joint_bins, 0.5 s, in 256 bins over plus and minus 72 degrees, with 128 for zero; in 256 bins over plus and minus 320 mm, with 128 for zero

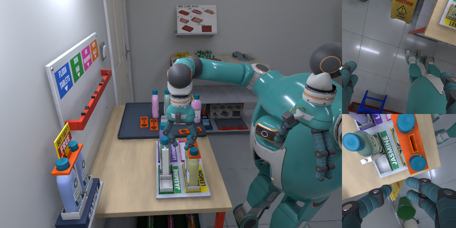R joints 110 33 -67 74 101 -101 -82, 490 4 225, -3 2 -100, -86 51 4, 22, tips 0 -20 145, 12 19 147, -12 19 147. L joints 14 134 31 123 -37 88 -42, 270 254 316, 0 0 -100, 0 -100 0, 126, tips 0 75 145, 12 -74 147, -12 -74 147. Torso joints 469. Base. Camera 714 594 676, -27 -84 -47, -95 30 0

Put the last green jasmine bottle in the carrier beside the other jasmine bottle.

122 146 132 148 130 126 135 90 128 124 128 128 133 128 128 133 128 128 128 128 128 128 128 128 255 128 128 128 128 128 128 128 128 128 128 128 128 128
